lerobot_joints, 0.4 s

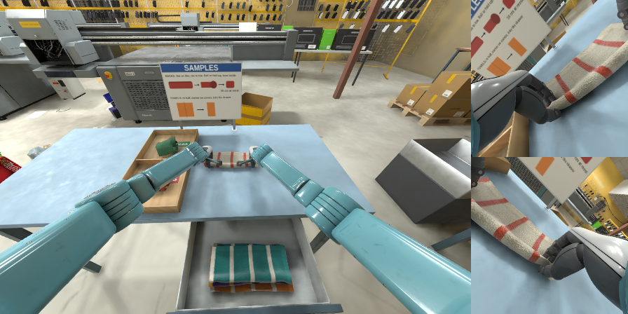R joints 61 -1 -47 39 6 -45 43, 705 -85 838, 18 0 -98, 98 -1 18, 13, tips 16 30 125, 21 58 126, 4 59 126. L joints 66 10 -66 44 23 -43 48, 707 128 838, 17 0 -99, -99 1 -17, 17, tips 15 -28 125, 21 -60 126, 5 -60 125. Torso joints 320. Base. Head 0 42. Camera 146 0 1382, 74 0 -67, 0 -100 0
{"right_j1.pos": 61.2, "right_j2.pos": -0.8, "right_j3.pos": -47.4, "right_j4.pos": 39.3, "right_j5.pos": 6.4, "right_j6.pos": -45.0, "right_j7.pos": 42.9, "right_grip.pos": 14, "right_thumb_x.pos": 15.5, "right_thumb_y.pos": 30.5, "right_thumb_z.pos": 124.7, "right_index_x.pos": 21.1, "right_index_y.pos": 57.6, "right_index_z.pos": 126.4, "right_middle_x.pos": 4.4, "right_middle_y.pos": 59.3, "right_middle_z.pos": 125.6, "left_j1.pos": 66.0, "left_j2.pos": 9.5, "left_j3.pos": -66.0, "left_j4.pos": 44.2, "left_j5.pos": 23.2, "left_j6.pos": -42.8, "left_j7.pos": 47.9, "left_grip.pos": 18, "left_thumb_x.pos": 15.1, "left_thumb_y.pos": -28.3, "left_thumb_z.pos": 124.6, "left_index_x.pos": 21.0, "left_index_y.pos": -59.8, "left_index_z.pos": 125.6, "left_middle_x.pos": 4.6, "left_middle_y.pos": -60.4, "left_middle_z.pos": 125.4, "t1.pos": 319.8, "forward.pos": 0.0, "left.pos": 0.0, "turn_left.pos": 0.0, "pan.pos": -0.1, "tilt.pos": 42.1}

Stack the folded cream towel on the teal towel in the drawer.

{"right_j1.pos": 59.2, "right_j2.pos": 0.0, "right_j3.pos": -48.3, "right_j4.pos": 41.2, "right_j5.pos": 0.6, "right_j6.pos": -42.1, "right_j7.pos": 47.8, "right_grip.pos": 0, "right_thumb_x.pos": 14.6, "right_thumb_y.pos": 39.5, "right_thumb_z.pos": 124.0, "right_index_x.pos": 21.3, "right_index_y.pos": 46.3, "right_index_z.pos": 124.3, "right_middle_x.pos": 4.4, "right_middle_y.pos": 50.6, "right_middle_z.pos": 124.7, "left_j1.pos": 64.0, "left_j2.pos": 10.1, "left_j3.pos": -66.3, "left_j4.pos": 45.7, "left_j5.pos": 15.3, "left_j6.pos": -39.8, "left_j7.pos": 54.0, "left_grip.pos": 0, "left_thumb_x.pos": 15.3, "left_thumb_y.pos": -36.5, "left_thumb_z.pos": 124.7, "left_index_x.pos": 21.1, "left_index_y.pos": -51.1, "left_index_z.pos": 125.8, "left_middle_x.pos": 4.6, "left_middle_y.pos": -52.4, "left_middle_z.pos": 125.4, "t1.pos": 319.4, "forward.pos": -0.2, "left.pos": -0.2, "turn_left.pos": 0.0, "pan.pos": 0.0, "tilt.pos": 42.0}
